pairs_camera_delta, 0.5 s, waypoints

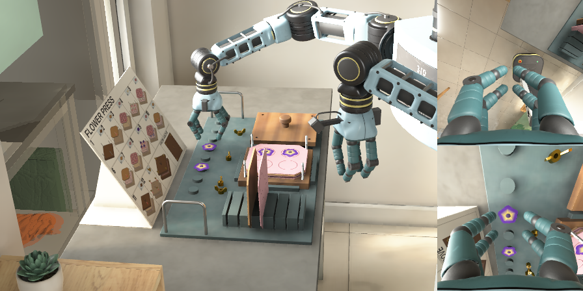R -26 -38 2125, 5 88 47, 98 3 -17, 43, tips 18 -30 131, 19 30 131, -19 30 131, -19 -30 131. L 259 47 1402, 5 88 47, -27 -44 86, 8, tips 19 12 131, 19 -12 131, -19 -12 131, -19 12 131. Base. Camera 1028, -5 -88 -47

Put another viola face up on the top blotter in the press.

R: position x=-2 y=+34 z=+18 grip=+1 thumb thumb_x=+0 thumb_y=+0 thumb_z=+0 index index_x=+0 index_y=+0 index_z=+0 middle middle_x=+0 middle_y=+0 middle_z=+0 ring ring_x=+0 ring_y=+0 ring_z=+0 | L: position x=+0 y=+1 z=+0 rotation rx=+0.0 ry=-0.1 rz=+0.0 grip=-1 thumb thumb_x=+0 thumb_y=+0 thumb_z=+0 index index_x=+0 index_y=+0 index_z=+0 middle middle_x=+0 middle_y=+0 middle_z=+1 ring ring_x=+0 ring_y=+0 ring_z=+0 | base forward=+0 left=+0 turn_left=+0.0
